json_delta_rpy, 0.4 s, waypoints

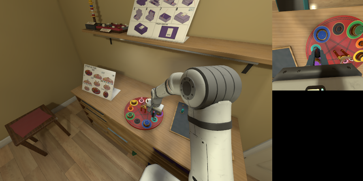R 443 332 110, 1 1 -100, -2 100 1, 17. Base. Camera -6 197 743, 63 42 -65, 55 -83 0

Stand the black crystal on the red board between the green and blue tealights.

{"arm": {"position": {"x": -58.4, "y": 80.7, "z": -18.3}, "rotation": {"roll": 0.2, "pitch": 0.2, "yaw": 2.8}, "grip": 0.00}, "base": {"forward": -0.1, "left": 0.0, "turn_left": 0.0}}
